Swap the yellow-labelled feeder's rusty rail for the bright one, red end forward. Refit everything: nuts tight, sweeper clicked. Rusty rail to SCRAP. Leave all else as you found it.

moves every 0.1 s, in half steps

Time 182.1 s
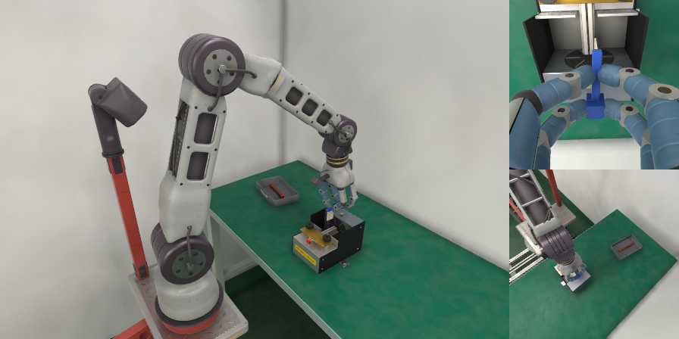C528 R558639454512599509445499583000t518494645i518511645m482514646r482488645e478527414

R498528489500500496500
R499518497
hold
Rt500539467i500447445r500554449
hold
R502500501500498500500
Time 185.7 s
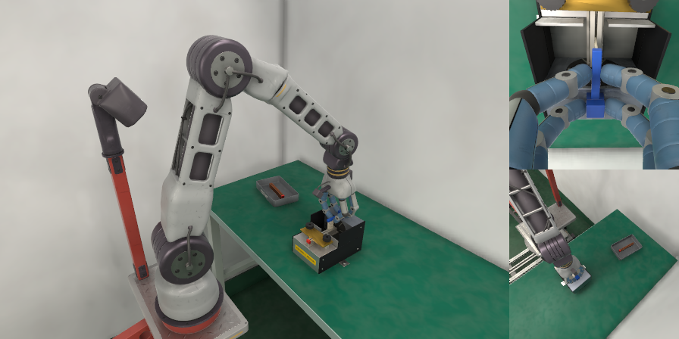C528 R559645453511599510440498580006t519491645i518513646m482517646r482485646e482528415

R500498500t499487500i500509500m500509500r500491500
R495484497t499483501i500513500m500513500r500486501
R486468491499500502500t500488501i500510501m500509501r500490501
R472458480498500503500t500495501i500505501m500503501r500496501
R459456472497502505500m500499501r500501501
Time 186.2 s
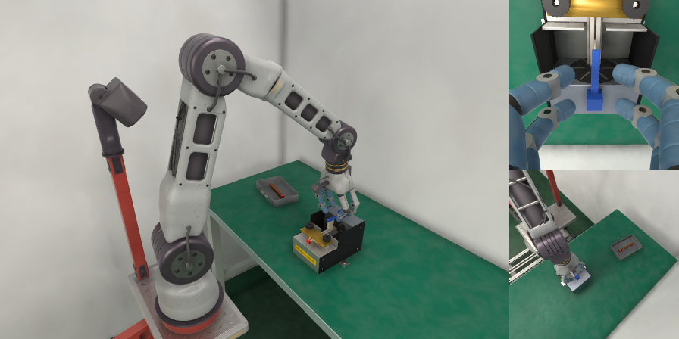C528 R556640451510599510440498580034t519475646i518525646m482528647r482473646e477526413

R445452463493502507500m500497500
R436452459492504509500
R432454454492504509500r500501500
R432456454492504509500
R437460458493502507500
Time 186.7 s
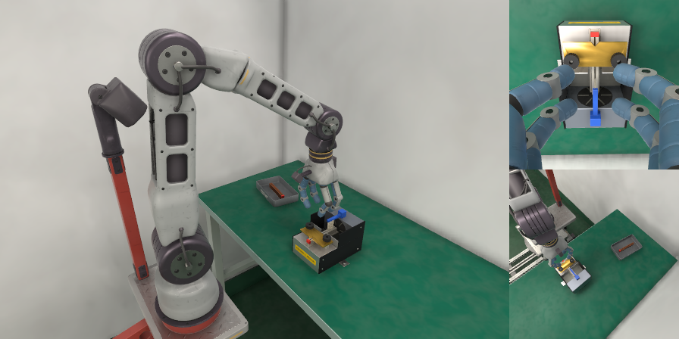C528 R540628440504600504443499582034t518475646i518525647m482525647r482475647e459523405

R445464463496502507500
R454472468496502507500
R464478475
R478486486
hold
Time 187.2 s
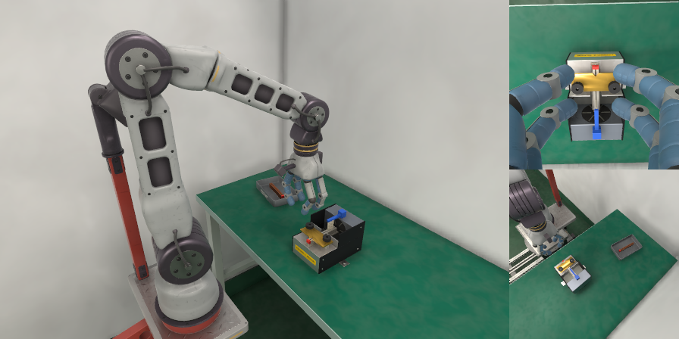C528 R529620433500600501444499583034t518475646i518525647m482525647r482475647e447523399

hold
hold
hold
hold
hold
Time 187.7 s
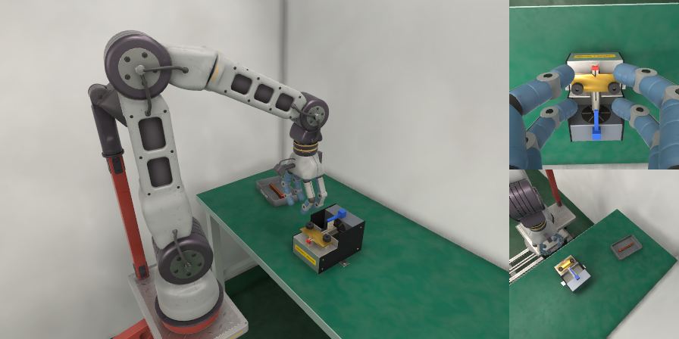C528 R529620433500600501444499583034t518475646i518525647m482525647r482475647e447523399

hold
hold
